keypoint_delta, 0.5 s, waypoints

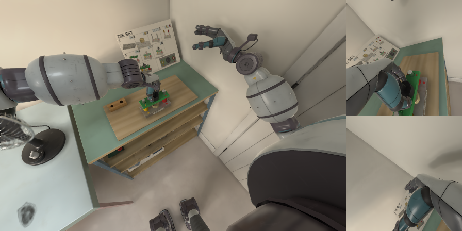R 111 287 607, -98 1 18, 18 -6 98, 119, tips 21 -14 152, 30 130 154, 6 130 155. L -108 525 481, -1 100 0, -28 0 -96, 47, tips 21 -24 153, 30 -91 155, 5 -90 154. Base. Camera 654, 0 84 55, 100 0 0

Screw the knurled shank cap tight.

R500501500t500500500m500500500 L498499500483500528525500468t502478496i500515497m500507498 B500500500
